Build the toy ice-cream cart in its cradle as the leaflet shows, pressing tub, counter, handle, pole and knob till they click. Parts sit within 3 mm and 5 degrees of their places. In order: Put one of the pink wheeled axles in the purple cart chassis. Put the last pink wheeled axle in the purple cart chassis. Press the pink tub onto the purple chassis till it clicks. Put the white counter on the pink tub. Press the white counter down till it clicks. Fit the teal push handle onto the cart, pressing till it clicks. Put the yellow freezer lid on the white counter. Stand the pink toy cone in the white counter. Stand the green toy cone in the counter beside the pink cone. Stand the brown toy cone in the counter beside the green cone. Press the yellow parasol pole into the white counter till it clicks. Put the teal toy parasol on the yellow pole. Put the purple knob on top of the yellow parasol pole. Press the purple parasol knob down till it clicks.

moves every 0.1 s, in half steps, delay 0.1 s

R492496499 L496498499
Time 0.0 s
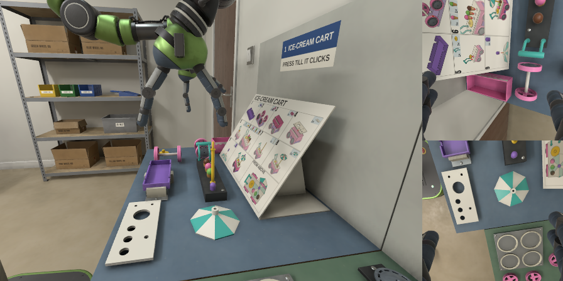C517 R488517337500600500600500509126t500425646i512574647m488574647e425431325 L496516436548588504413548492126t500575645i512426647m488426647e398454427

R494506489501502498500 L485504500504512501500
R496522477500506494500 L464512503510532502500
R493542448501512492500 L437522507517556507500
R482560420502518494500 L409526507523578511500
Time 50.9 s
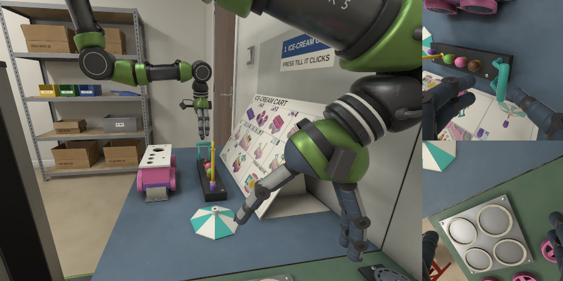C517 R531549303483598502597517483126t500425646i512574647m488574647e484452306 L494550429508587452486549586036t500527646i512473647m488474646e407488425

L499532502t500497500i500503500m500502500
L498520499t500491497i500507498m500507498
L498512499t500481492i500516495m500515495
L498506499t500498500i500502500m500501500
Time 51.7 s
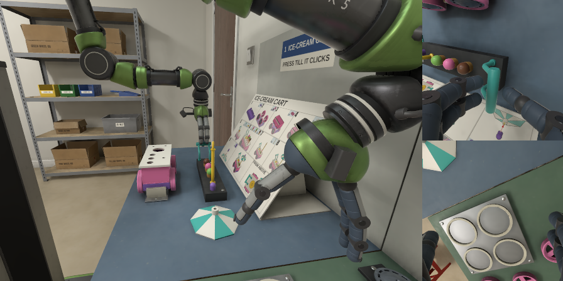C517 R531549303483598502597518483126t500425646i512574647m488574647e484452306 L494557429508587452486549586025t500522646i512480647m488479646e408487425

Lt500495500i500505500m500504500
Lt500494500i500506500m500505500
Lt500494500i500506500m500506500
Lt500494500i500506500m500506500
Lt500494500i500506500m500506500
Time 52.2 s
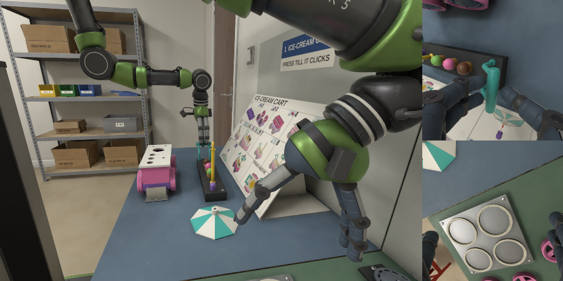C517 R531549303483598502597518483126t500425646i512574647m488574647e484452306 L494556429508587452486549586017t500517646i512484647m488483647e407487425

Lt500494500i500506500m500506500
Lt500497499i500502499m500502499
Lt500492496i500506497m500505497
Lt500486493i500511495m500510495
Lt500483492i500514494m500513495
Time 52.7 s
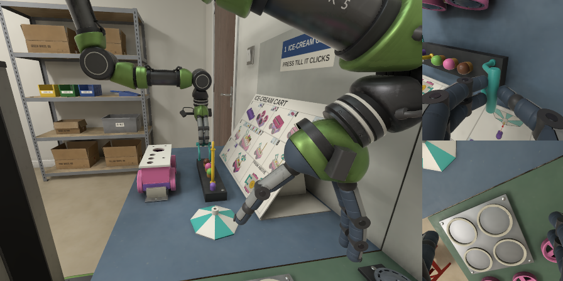C517 R531549303483598502597517483126t500425646i512574647m488574647e484452306 L494556429508587452486549586009t500513646i512487647m488487647e407487425

L498496499m500513495
L497480501t500485493i500514494
L496462500
L483444495
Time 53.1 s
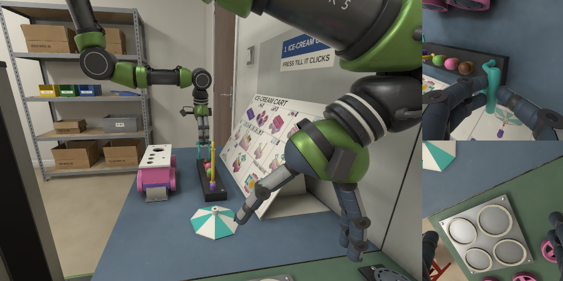C517 R531549303483598502597518483126t500425646i512574647m488574647e484452306 L494555429508587452486549586008t500512645i512487647m488487646e407487425

L467434487500498500500
L448430479
L436430477
L429430474
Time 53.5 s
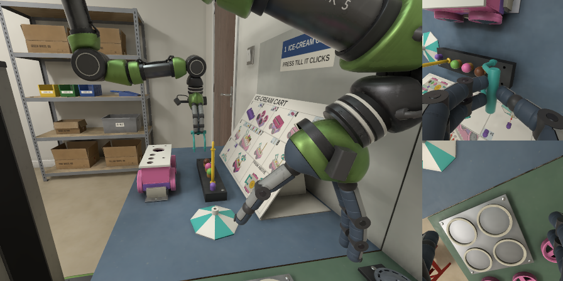C517 R531549303483598502597518483126t500425646i512574647m488574647e484452306 L488543427509587452485549586008t500512645i512487647m488487646e401488424

L423432472501500503500
L412442467
L400454465
L396472463502500501500
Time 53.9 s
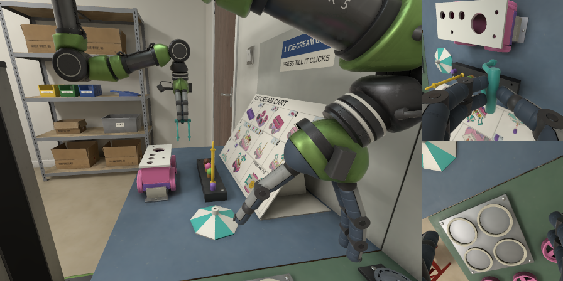C517 R531549303483598502597518483126t500425646i512574647m488574647e484452306 L474531421509588453485548587008t500512645i512487647m488487646e389489421

L405488469
L428504476
L452514485
L475516492
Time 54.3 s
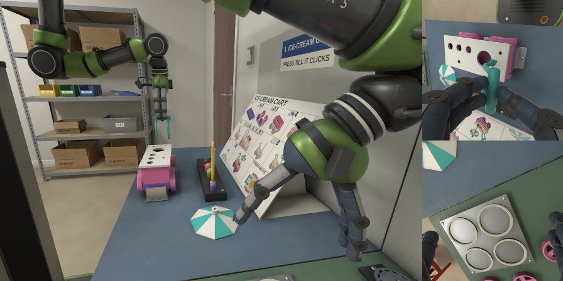C517 R530549303483598502597517483126t500425646i512574647m488574647e484452306 L458530416509588454485547587008t500512645i512487647m488487646e372487420

L490514498499502502500
L498508499
L498504499
hold
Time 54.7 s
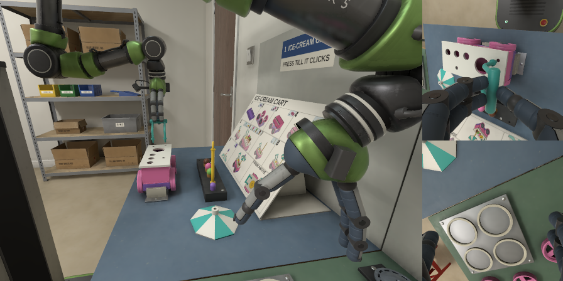C517 R531549303483598502597517483126t500425646i512574647m488574647e484452306 L456532415508588454485547587008t500512645i512487647m488487646e369487420

hold
L498508499500498500500
L498516499500496500500
L498522499
L498522499
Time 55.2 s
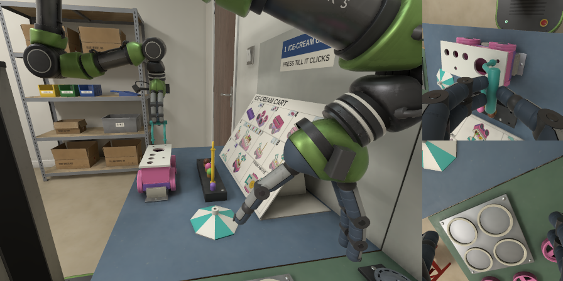C517 R530549303483598502597517483126t500425646i512574647m488574647e484452306 L456533415508588454484547587008t500512645i512487647m488487646e369486420

L498520499
L497518501
L497510501
hold
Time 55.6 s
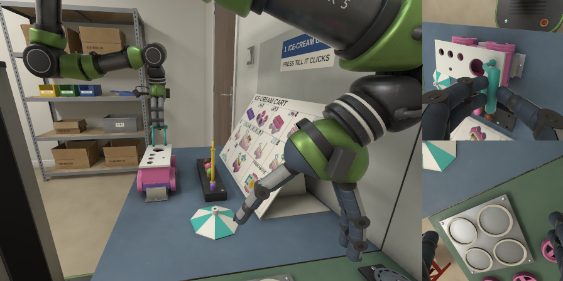C517 R531549303483598502597517483126t500425646i512574647m488574647e484452306 L456537415508588454484547587008t500512645i512487647m488487646e368486420

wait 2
Lt500476487i500521490m500521491
L498502499t500466477i500530483m500530484
L499506497t500465476i500531482m500530483
L498510495m500530483
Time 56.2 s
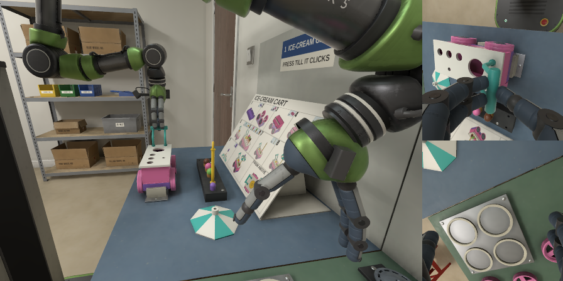C517 R530549303483598502597517483126t500425646i512574647m488574647e484452306 L456538415508588454484547587006t500511645i512488646m488488646e368486420

L498516493
L500520489
L499524487
L500528485
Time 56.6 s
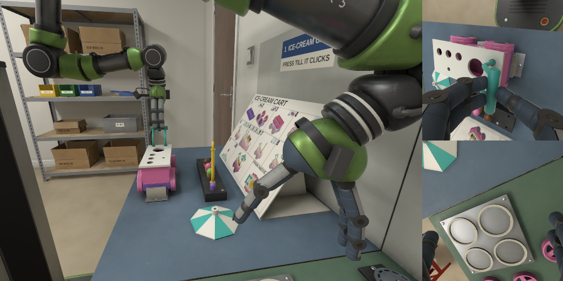C517 R530549303483598502597517483126t500425646i512574647m488574647e484452306 L456538415509588454484547587006t500511644i512488646m488488646e368486420

L498532482t500466476i500530484m500530484
L499536480
hold
hold
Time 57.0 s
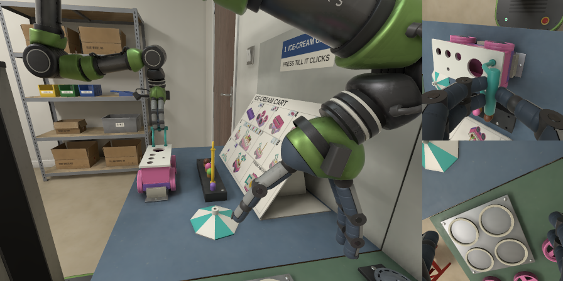C517 R530549303483598502597517483126t500425646i512574647m488574647e484452306 L456539415509588454484547587006t500510643i512488645m488487645e368486421

hold
L499516491t500474485i500524490m500523490
L496504499500500500500t500491496i500509497m500508497
L498502499t500501500i500499500m500500501
L498502499t500502500i500498500m500498500
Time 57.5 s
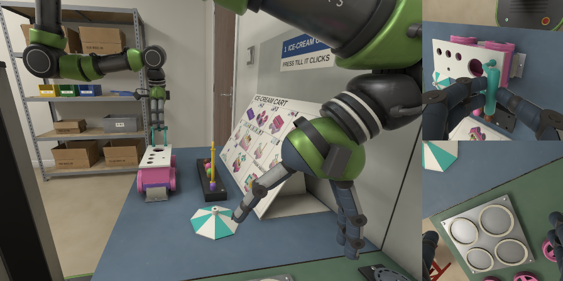C517 R530549303483598502597517483126t500425646i512574647m488574647e484452306 L456539415509588453484548586007t500511643i512487645m488487645e368486420

Lt500502500i500497500m500497500
Lt500503500i500496500m500496500
Lt500503500
L497496501m500498500
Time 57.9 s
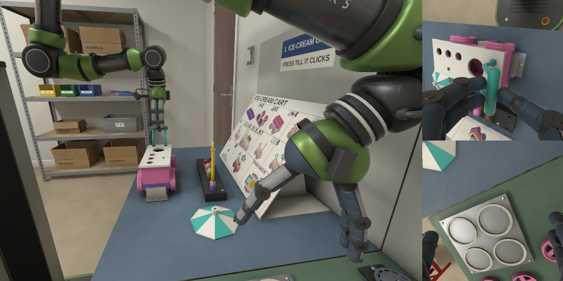C517 R531549303483598502597518483126t500425646i512574647m488574647e484452305 L456539414509588454484547587014t500514643i512484645m488484645e368486420

L498478499t500503501i500497500m500498500
L497458501t500504502i500497501m500497501
L496450509504498501500t500505502
L494458521506498500500i500498501
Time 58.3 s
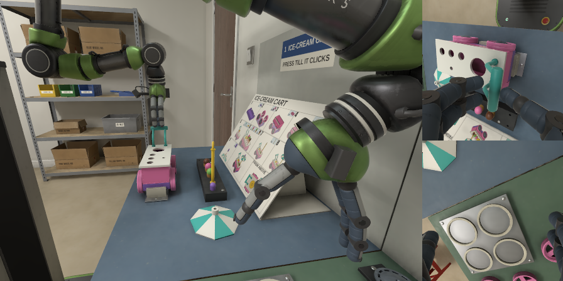C517 R531549303483598502597518483126t500425646i512574647m488574647e484452306 L456536414509588454484547587020t500518644i512481646m488481646e368486420

L489488543514494503500t500503501m500499500
L484520567524492505500
L480550589533488509500
L477570601539488511500
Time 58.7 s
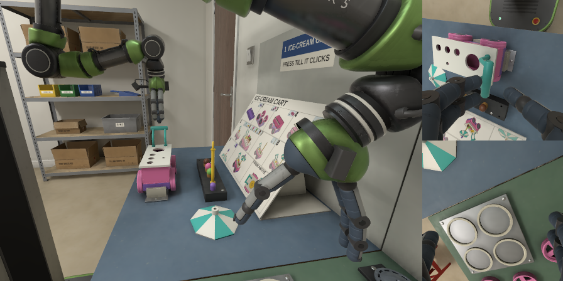C517 R531549303483598502597517483126t500425646i512574647m488574647e484452306 L455532422509592461480540590026t500522645i512479646m488479646e368486419

L476582604541486512500
L477588603541486512500
L480582589537488510500
L482572572530490510500
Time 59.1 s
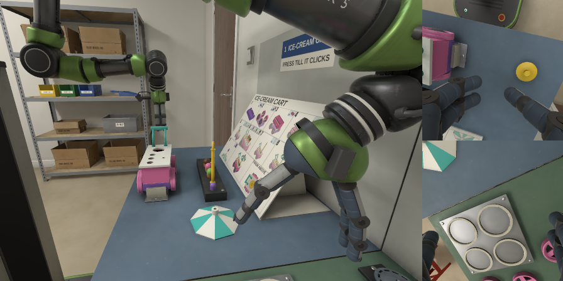C517 R531549303483598502597517483126t500425646i512574647m488574647e484452306 L451546440505599484471516594026t500522645i512479646m488479646e368486418

L489556549521494506500
L493542529512496503500
L497528514506498500500
L495518507
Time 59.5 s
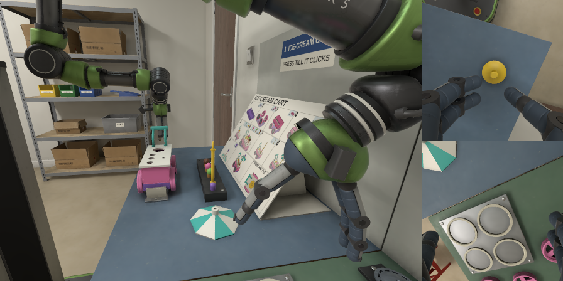C517 R531549303483598502597517483126t500425646i512574647m488574647e484452306 L449558451500600499466501594026t500522645i512479646m488479646e371487417

hold
hold
L498500499
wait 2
L499516497
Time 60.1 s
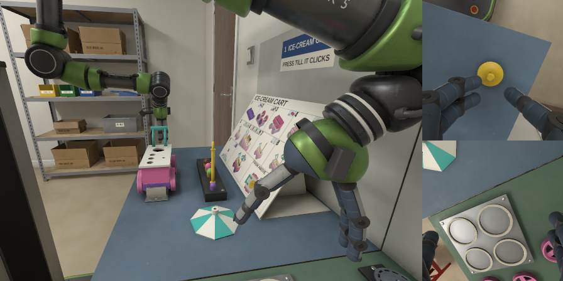C517 R531549303483598502597517483126t500425646i512574647m488574647e484452306 L449560452500600500465500594026t500522645i512479646m488479646e372487417

L500534496
L499548497
L500550500
L500542500
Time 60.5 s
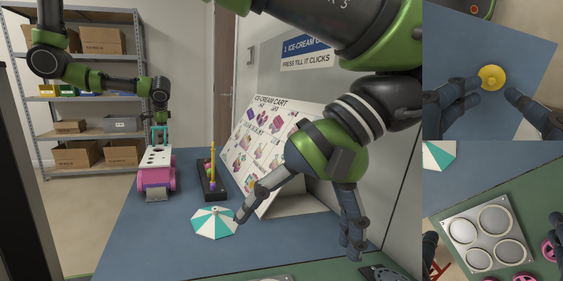C517 R531549303483598502597517483126t500425646i512574647m488574647e484452306 L449565451500600500465500594026t500522645i512479646m488479646e373487418

L500530500
L498520499
L497512501
L497506501
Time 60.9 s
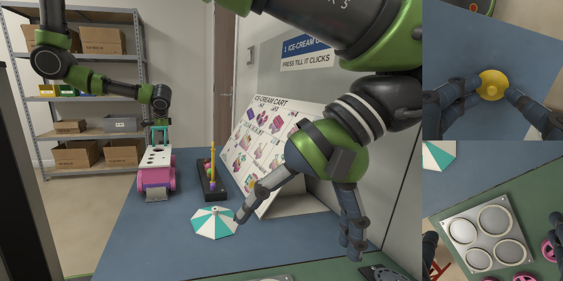C517 R531549303483598502597517483126t500425646i512574647m488574647e484452306 L449571451500600500465500594026t500522645i512479646m488479646e375488418

hold
L498500499
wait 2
Lt500496500i500504500m500504500
Lt500495500i500505500
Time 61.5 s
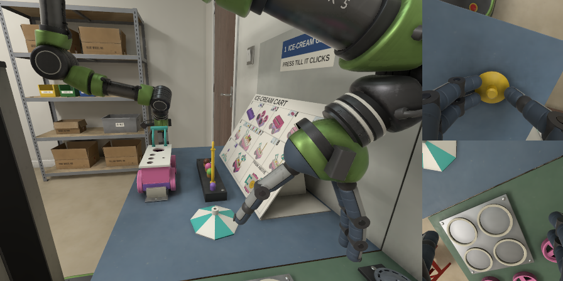C517 R531549303483598502597517483126t500425646i512574647m488574647e484452306 L449572451500600500465500594026t500522645i512479646m488479646e375488418

Lt500495500m500505500
Lt500495500i500505500m500505500
Lt500495500i500505500m500505500
Lt500495500i500505500m500505500
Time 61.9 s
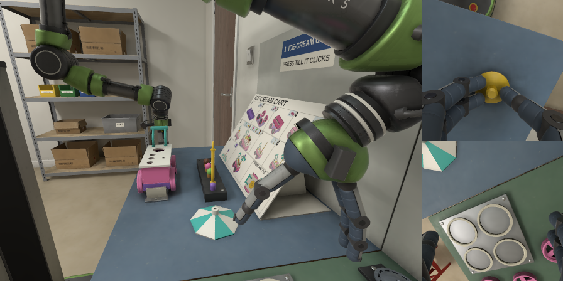C517 R531549303483598502597517483126t500425646i512574647m488574647e484452306 L449572451500600500465500594014t500516645i512485647m488485646e375488418

Lt500495500i500505500m500505500
Lt500495500i500505500m500505500
Lt500501500i500505500m500501500
Lt500501500i500505500
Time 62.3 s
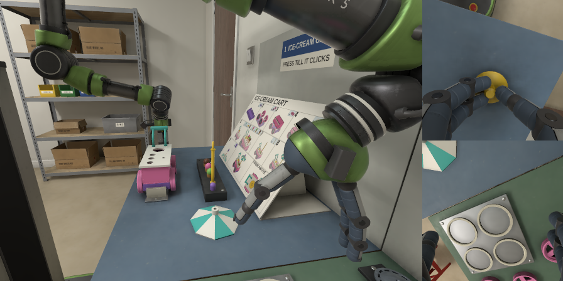C517 R531549303483598502597517483126t500425646i512574647m488574647e484452306 L449572451500600500465500594005t500512646i512490647m488488647e375488418

Lt500498499i500501499m500502499
Lt500493498i500501499m500504499
Lt500491497i500502498m500506498
Li500503498
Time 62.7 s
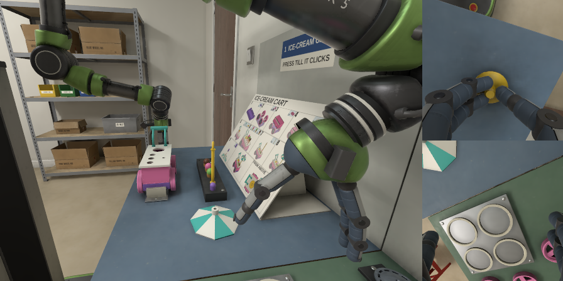C517 R531549303483598502597517483126t500425646i512574647m488574647e484452306 L449572451500600500465500594004t500511645i512492646m488489647e375488418

L498496499i500504499
L494480498500504500500i500504499m500507498
L491462490500510500500
L479446470500528500500m500507497
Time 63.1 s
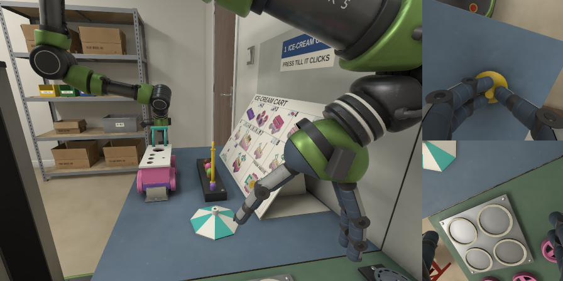C517 R531549303483598502597518483126t500425646i512574647m488574647e484452306 L449570451500600500467500594002t500510645i512492646m488489647e374488418

L469438447500546500500
L468436429500558500500t500493497m500508497
L475438421500562500500t500492497i500504498
L482442422498562499500i500505498m500508497
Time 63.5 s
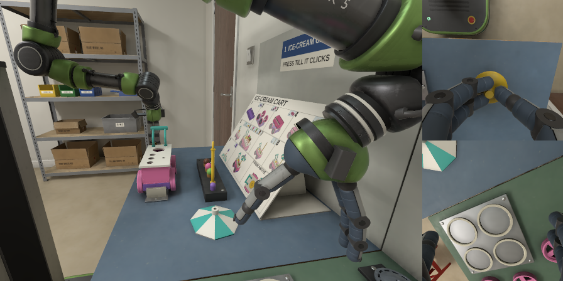C517 R530549303483598502597518483126t500425646i512574647m488574647e484452306 L444559441500600501494499600002t500510645i512493646m488489647e362485420

L483446424498560499500
L481450428498558499500
L480454430498554499500
L480458432498552499500
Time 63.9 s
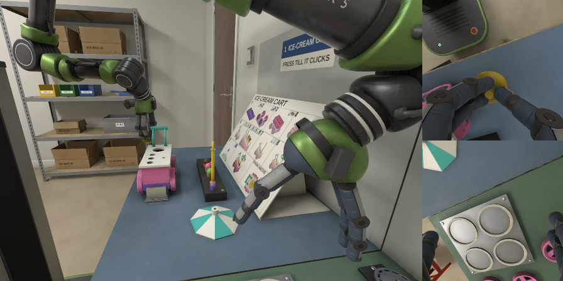C517 R530549303483598502597518483126t500425646i512574647m488574647e484452306 L441550427500600500532499595001t500510645i512493646m488489647e353481430

L480460432500550500500
L485462429500548500500
L493464426500550500500
L512464415497556501500
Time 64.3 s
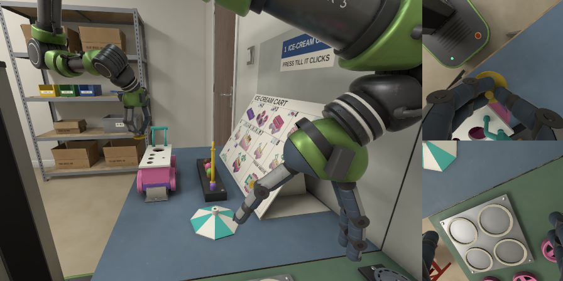C517 R530549303483598502597517483126t500425646i512574647m488574647e484452306 L438542415501600501560499580001t500509645i512494646m488489647e352478442

L531466407497564501500
L558476413497566501500
L577488430498566499500
L585508460500562500500i500503499m500509496
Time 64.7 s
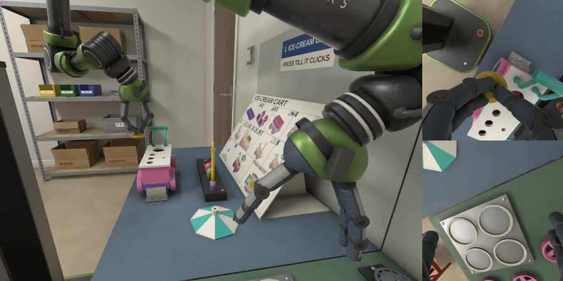C517 R530549303483598502597517483126t500425646i512574647m488574647e484452306 L445537399500600500586500551001t500509645i512494646m488489647e362481445

L579522486500556500500
L556530505500542500500
L533530513498526499500
L513524511499514497500
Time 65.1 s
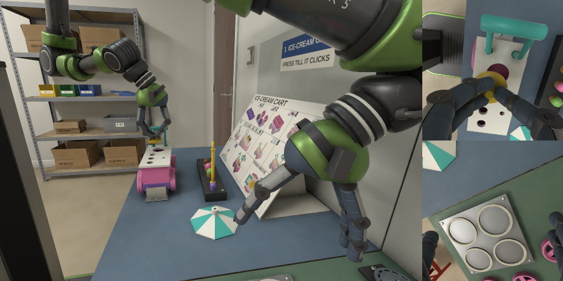C517 R531549303483598502597518483126t500425646i512574647m488574647e484452306 L458541396499600500598501521001t500509645i512494646m488489647e367485436

L504516506
hold
L497504501500500500500
hold
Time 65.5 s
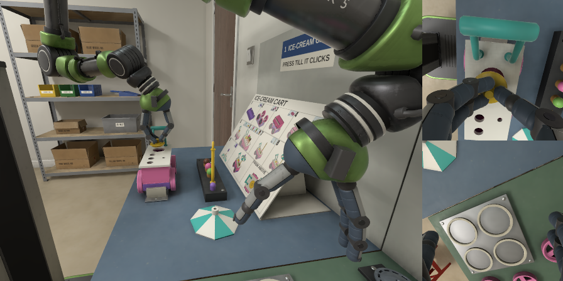C517 R530549303483598502597517483126t500425646i512574647m488574647e484452306 L460544397500600500599500516001t500509645i512494646m488489647e366485435

L497500501
hold
L497500501
L499510504503500499500
L500520504504500500500
